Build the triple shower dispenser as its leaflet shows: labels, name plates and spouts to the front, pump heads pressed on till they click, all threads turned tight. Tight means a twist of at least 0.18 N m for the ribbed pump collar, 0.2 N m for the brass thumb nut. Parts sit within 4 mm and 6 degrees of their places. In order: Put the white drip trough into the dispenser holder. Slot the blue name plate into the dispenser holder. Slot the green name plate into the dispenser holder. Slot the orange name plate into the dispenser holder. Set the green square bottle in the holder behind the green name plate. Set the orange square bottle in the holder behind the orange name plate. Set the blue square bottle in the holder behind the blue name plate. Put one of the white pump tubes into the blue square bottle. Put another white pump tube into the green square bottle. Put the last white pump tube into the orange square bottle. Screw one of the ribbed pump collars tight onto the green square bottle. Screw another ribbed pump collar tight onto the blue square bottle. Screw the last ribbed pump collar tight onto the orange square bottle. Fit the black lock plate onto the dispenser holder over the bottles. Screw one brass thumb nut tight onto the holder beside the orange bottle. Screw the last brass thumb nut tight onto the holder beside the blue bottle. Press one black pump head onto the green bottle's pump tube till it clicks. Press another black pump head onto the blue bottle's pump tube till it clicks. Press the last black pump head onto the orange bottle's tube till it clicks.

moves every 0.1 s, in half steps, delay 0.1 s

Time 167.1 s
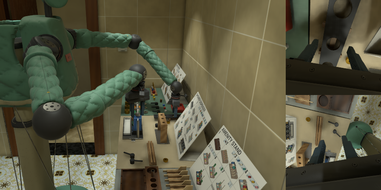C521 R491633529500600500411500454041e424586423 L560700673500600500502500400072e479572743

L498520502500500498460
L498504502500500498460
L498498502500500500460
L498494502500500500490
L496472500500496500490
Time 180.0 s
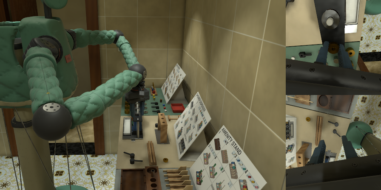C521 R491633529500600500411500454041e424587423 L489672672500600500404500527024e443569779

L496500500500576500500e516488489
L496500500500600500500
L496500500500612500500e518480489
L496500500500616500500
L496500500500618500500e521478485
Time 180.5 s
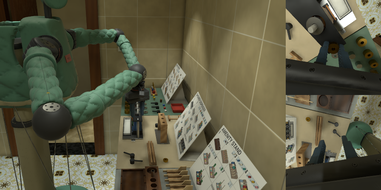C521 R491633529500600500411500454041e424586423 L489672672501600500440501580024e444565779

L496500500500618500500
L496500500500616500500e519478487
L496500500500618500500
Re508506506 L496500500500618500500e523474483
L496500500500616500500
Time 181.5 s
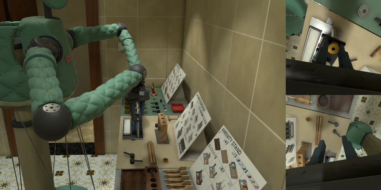C521 R491633529500600500411500454041e424587423 L489672672500600499599500514024e450553774

L496500500500618500500
L496500500500614500500e523474479
L496500502500616500500
L496500502500618500500e525470475
L496500502500614500500
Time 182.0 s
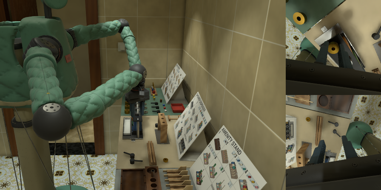C521 R491633529500600500411500454041e424587423 L489672672499600500561500421024e454545770

L496500502500616500500e527466471
L496500502500616500500
L496500500500616500500
L496500500500614500500
L496500500500602500500e506512496
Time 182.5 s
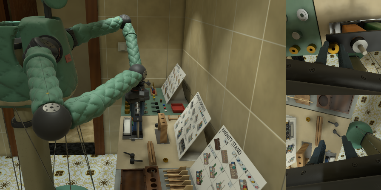C521 R491633529500600500411500454041e424587423 L489672672500600500463500407024e459537765

L496500500500586500500e481556529
L496500502500556500500e479556531
hold
L496500500500504500500
hold
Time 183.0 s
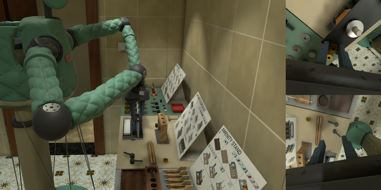C521 R491633529500600500411500454041e424587422 L489672672500600501416501446024e456543768

L496500500500500500511
hold
hold
hold
L498498500500496500500e502512502
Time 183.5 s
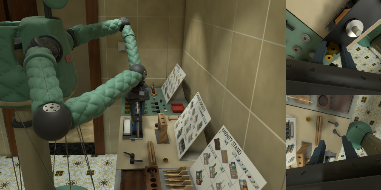C521 R491633529500600500411500454041e424587423 L489672672500600501415501447035e456543768

L498498500498468500500e485544519
L498498502498434500500
L496498504500406500500
L498496502500392500500
L498498500500390500500
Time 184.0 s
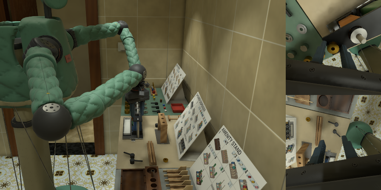C521 R491633529500600500411500454041e424587423 L488672672500600500444500417035e452550773

L498498502500386500500e494528504
L498498500500388498500
L498498500500390498500
L498498502500390500500e496526504
L498498502500384500500
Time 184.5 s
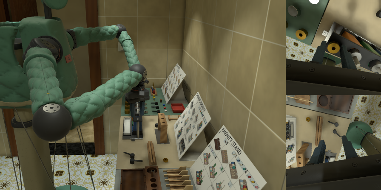C521 R491633529500600500411500454041e424587423 L489672671500600500539500408035e448558776

L498496500500386500500e498524500
L496500500500386500500
L498498500500388500500e496524502
L498498502500386500500
L498498502500386500500e496520502
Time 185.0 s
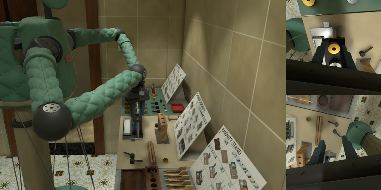C521 R491633529500600500411500454041e424587423 L489672672500600500599500485035e445564778

L496498502500388500500
L498496500500390500500e498520500
L498498500500388500500
L498498500500388500500e500518498
L498498500500390500500
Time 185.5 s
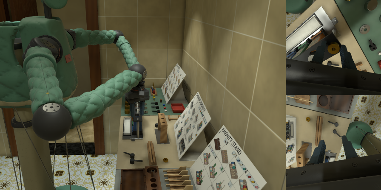C521 R491633529500600500411500454041e424587423 L488672672500600500564500577035e442569779

L498498500500388500500
L498498502500384500500e496522500
L498496502500386500500
L498496500500386500500
L496498500500386500500e498522498
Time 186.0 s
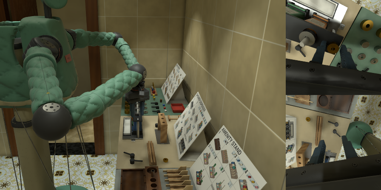C521 R491633529500600500411500454041e424587423 L489671672500600500470500595035e440574781

L498498502500392498500
L498498500500412498500
L496498500500434500465e504510496
L498498500500464500500
L500498500500486500500
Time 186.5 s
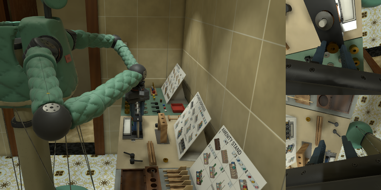C521 R491633529500600500411500454041e424587423 L488672672500600500408500540035e438579781

hold
L496498502500504500500
L496498502500534500500
L496498502500570500500
L496498502500596500500e516484491
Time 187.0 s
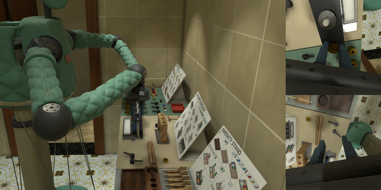C521 R491633529500600500411500454041e424587423 L489671672500600500409500542025e438578781

L496498502500608500500
L496498502500614500500
L496498502500614500500e518480491
L496498502502614500500
L498498502502618500500
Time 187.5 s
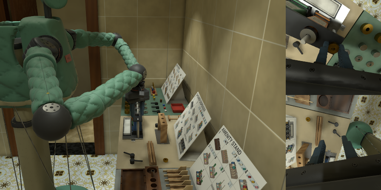C521 R491633529500600500411500454041e424587423 L489672672500600499480501598024e440574781

L498498500500614500500e519484487
L496498500500614500500
L496498500500616500500e521476487
L496498500502614500500
L496498500502614500500
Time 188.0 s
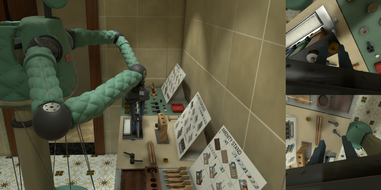C521 R491633529500600500411500454041e424587423 L489672672500600500574500567024e443568779

L496498500500614500500e518482489
L496498500500614500500
L496498500500616500500e521478485
L496498500500612500500
L496498500500614500500e521476485
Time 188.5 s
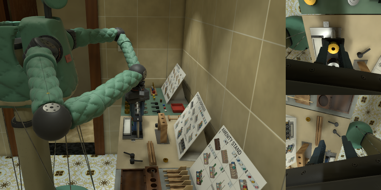C521 R491633529500600500411500454041e424587423 L489672672500600500596500471024e445563778

L494498500500616500500
L494498500500612500500
Re510506506 L494498500500614500500e521476483
L494498500500616500500
L494500500500616500500
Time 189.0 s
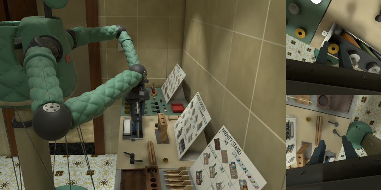C521 R491633529500600500411500454041e424587423 L489672672501600500526500403024e448557776

L494498500500616500500e521478481
L494498502502614500500
L494500502502604500500e508502496
L494500502500588500500
L494498502500558500500
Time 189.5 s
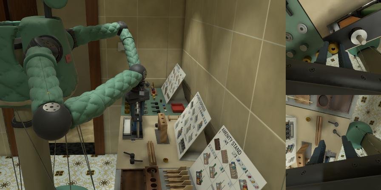C521 R491633529500600500411500454041e424586423 L489672671501600500432500427024e451552774

hold
hold
hold
L494498502502500500511
hold
hold
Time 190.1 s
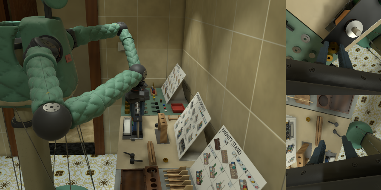C521 R491633529500600500411500454041e424586423 L489672671501600500416500446024e451552774

L498498502
L500500502500486500500
L500500502500454500500
L498498502500422500500
L498496500498402500500
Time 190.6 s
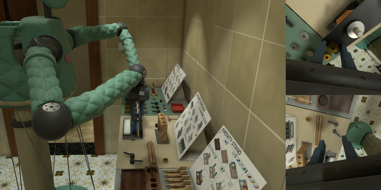C521 R491633529500600500411500454041e424586423 L489672672500600501424501435035e450553774

L496498500498392500500e494528504
L498498502500388500500
L498498502500386500500
L498498502500386500500e496524502
L498498500500386500500
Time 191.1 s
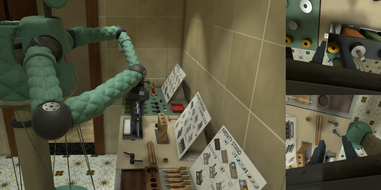C521 R491633529500600500411500454041e424586423 L489672672500600500508500400035e447560777

L498498500502386500500
L496498500502388500500e498522502
L496498502500384498500
L498498502500388498500e496524500
L496500502500386500500
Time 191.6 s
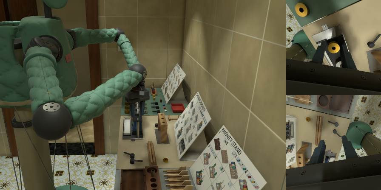C521 R491633529500600500411500454041e424586423 L489672672500600500589500455035e444565778

L498498500500386500500e500522498
L498498500500386500500
L500498500500388500500e498520500
L498498500500388500500
L498498500500386498500e498516500
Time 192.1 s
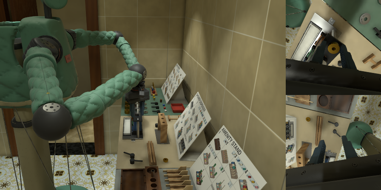C521 R491633529500600500411500454041e424587423 L488672672499600500585500552035e442571780

L496500502500386498500
L498498502500386500500
L496498500500390500500e498522498
L498498500500388500500
L498498500500388500500e500516498
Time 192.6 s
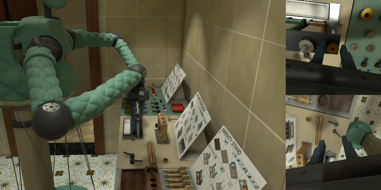C521 R491633529500600500411500454041e424586423 L488672672500600500499500600035e439576781

L498498500500388498500
L498496500500388498500
L498498502500398500500e498518498
L498498502500418500500
L500498500500448498465
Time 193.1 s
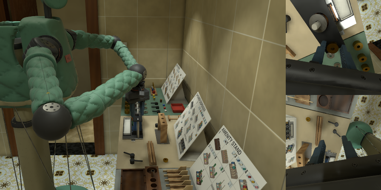C521 R491633529500600500411500454041e424587423 L488672672500600500416500554035e437581781

L498498500500474498500
hold
hold
hold
hold
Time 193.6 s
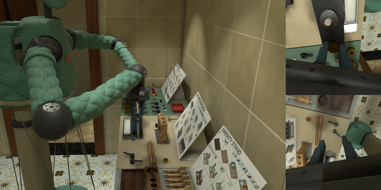C521 R491633529500600500411500454041e424586423 L489672672501600500405501532025e436582781

L496498502500514502500
L494498502500548502500
L494498500500582500500e514484495
L496498502500604500500
L496498502500610502500
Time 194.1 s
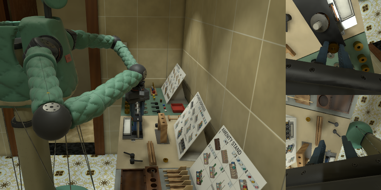C521 R491633529500600500411500454041e424586423 L489672672501600500425501566024e437581781

L496498502500614502500e516486493
L496498502500614500500e518482491
L496498502500616500500
L496498502502616500500e520480491
L496498502502616500500
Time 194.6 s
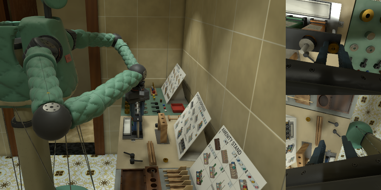C521 R491633529500600500411500454041e424586423 L489672672500600499517501599024e439576781

L496498502500614500500e520478489
L496498502500616500500
L496498502502616500500
L496498502502614500500e520482489
L496498502500616500500
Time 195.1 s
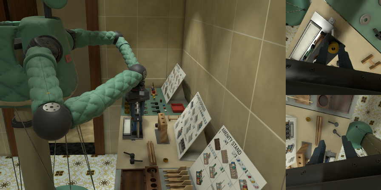C521 R491633529500600500411500454041e424586423 L489672672500600500593500537024e441571780

L496498500500616500500e520478489
L496498502500612500500
L494498500500612500500e519480487
L494498502500616500500
L494500502500616500500e519478487
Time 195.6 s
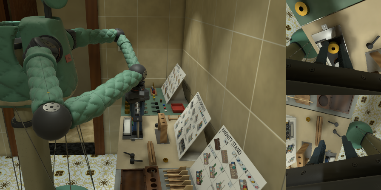C521 R491633529500600500411500454041e424586423 L489672672500600500580500440024e444565778

L494500502500616500500
L494500502500612500500e521476485
L494500502500612500500
L494500502500614500500
L494500502500616500500e521476483
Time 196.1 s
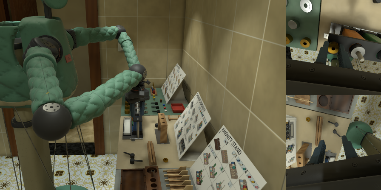C521 R491633529500600500411500454041e424586423 L489672672500600500491500400024e447559776

L494500502502612500500e517486487
L494500502502598500500e506512496
L494498502500576500500
L494498502500544500500
L494498502500516500500
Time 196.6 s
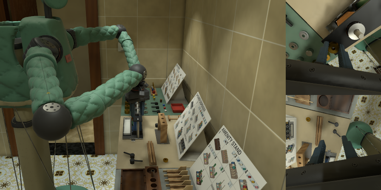C521 R491633529500600500411500454041e424586423 L489672672501600500419500441024e448558776

hold
hold
L494498502500500500511
hold
hold
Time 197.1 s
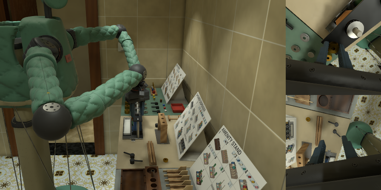C521 R491633529500600500411500454041e424586423 L489672672500600500417500444034e448557776

L498498502
L500498502500488500500
L500500500500458500500
L498498500500426500500
L498498502500404500500e498518502
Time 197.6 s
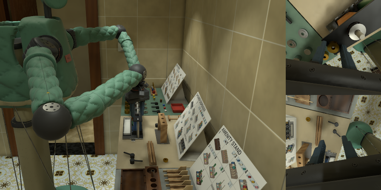C521 R491633529500600500411500454041e424586423 L488672672500600500425500433035e448558776

L496498502500392500500
L498498500500390500500
L498498500500386500500e498526500
L498498502500388500500
L498498502500388500500
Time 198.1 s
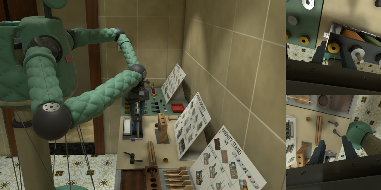C521 R491633529500600500411500454041e424586423 L489672672500600500520500402035e445564778

L498498502500390500500e498524498
L498498500500388500500
L498498500500388498500e500522496
L496498500500388500500
L498498500500390500500
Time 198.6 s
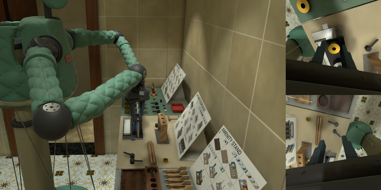C521 R491633529500600500411500454041e424587423 L488672672500600500593500464035e442570779

L498500502500386500500e500522496
L498498502500386500500
L498496500500386500500
L498498500500388500500e498522498
L498498500500390500500
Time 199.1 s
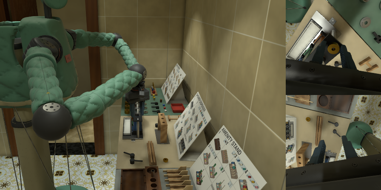C521 R491633529500600500411500454041e424587423 L488672672500600500580500560035e439575781

L498498500500386500500e500516498
L498498500500386500500
L498498500500388500500
L496498502500388500500e498520496
L498498502500386498500
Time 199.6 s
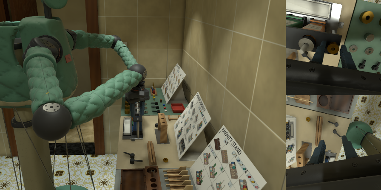C521 R491633529500600500411500454041e424587423 L489672672499600500492500600035e437580781

L498498500500388498500
L498498500500388500500e498520498
L498498500500394500500
L498498502500416500500
L496500502500446500465
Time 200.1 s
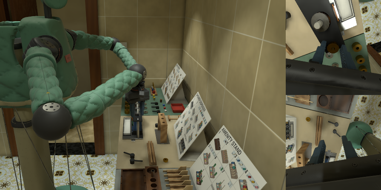C521 R491633529500600500411500454041e424587423 L488672672500600500413500549035e435584782

L498498500500474500500
L498498500
hold
L496496502500500500500
hold
L496496502500512500500e510494496
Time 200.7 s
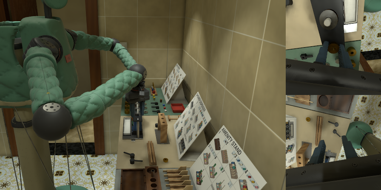C521 R491633529500600500411500454041e424587423 L489672672500600500406500533025e434586782

L496496502500544500500
L496496502500578500500
L496498502500602500500e514486495
L494498502500610500500
L494498502500614500500e518478493
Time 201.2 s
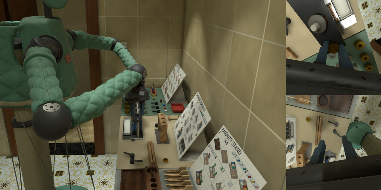C521 R491633529500600500411500454041e424587423 L489672672500600500431500572025e436584781

L496498502500616500500
L498496502500616500500
L498496502500614500500e518482491
L496496502500616500500
L496496502500618500500
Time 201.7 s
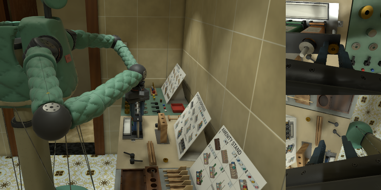C521 R491633529500600500411500454041e424587423 L489672672500600500525500597024e438579781

L496496502500620500500e518480491
L496498500502618500500
L496498500502618500500e524476489
L496498500500620500500
L496498500500620500500
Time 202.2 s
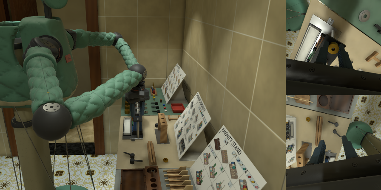C521 R491633529500600500411500454041e424587423 L489672672500600500597500526024e441573780

L496498500500618500500e518484489
L494498500500618500500
L494498500500618500500e518476491
L494498500500620500500
L494498500500620500500
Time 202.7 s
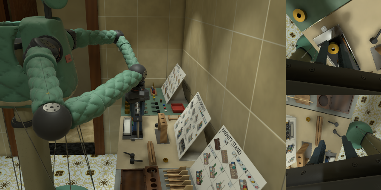C521 R491633529500600500411500454041e424587423 L489673672500600500569500428024e443568779

L494498500500618500500e519478487
L494498500500620500500
L494498502500620500500
L492498502502618500500e521474487
L492498502502606500500
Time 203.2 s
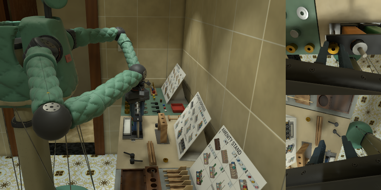C521 R491633529500600500411500454041e424586423 L489673672501600500469500405024e446562777

L494498502502588502500
L494498502502556502500
hold
hold
hold
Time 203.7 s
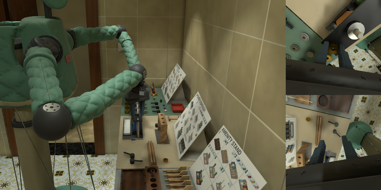C521 R491633529500600500411500454041e424586423 L489673671500600500419500442024e448558776

L494498504500500500511
hold
hold
hold
L498498500500482500500
